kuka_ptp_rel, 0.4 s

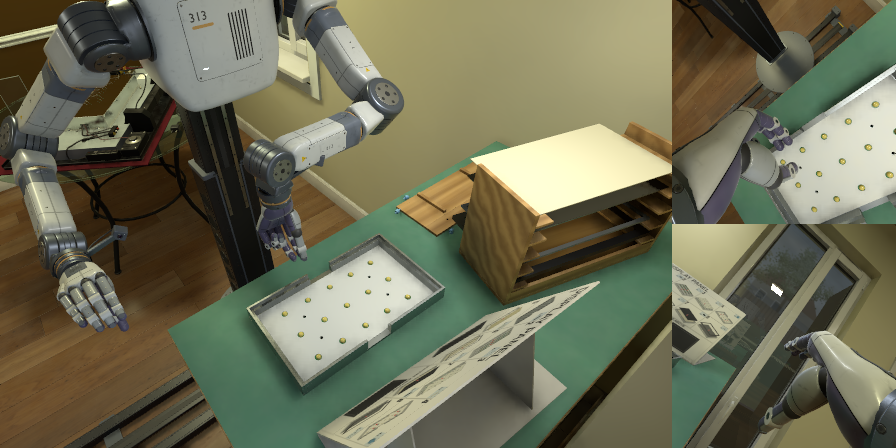R joints -42 34 20 111 10 19 28, 418 -420 172, 82 7 -57, 57 5 82, 96, tips 15 -12 123, 21 106 124, 4 106 125, -13 107 122, -28 104 102. L joints 55 4 -80 90 56 -97 -101, 446 -73 123, 59 -2 -81, 81 -3 59, 24, tips 15 -27 125, 24 -66 125, 6 -67 125, -10 -40 66, -21 -39 59. Torso joints 880. Base. Camera 993 -364 763, -60 43 -68, 62 79 -5

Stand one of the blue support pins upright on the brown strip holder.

R: PTP_REL {A1 0.02, A2 0.05, A3 0.00, A4 -0.11, A5 0.02, A6 0.08, A7 0.05}
L: PTP_REL {A1 0.01, A2 -0.09, A3 -0.02, A4 -0.11, A5 -0.01, A6 -0.01, A7 0.00}
L: GRIP(59.3)
L: SET_thumb({thumb_x -0.1, thumb_y 34.9, thumb_z -0.8})
L: SET_index({index_x -5.6, index_y -35.8, index_z -0.5})
L: SET_middle({middle_x -0.6, middle_y 24.8, middle_z -41.0})
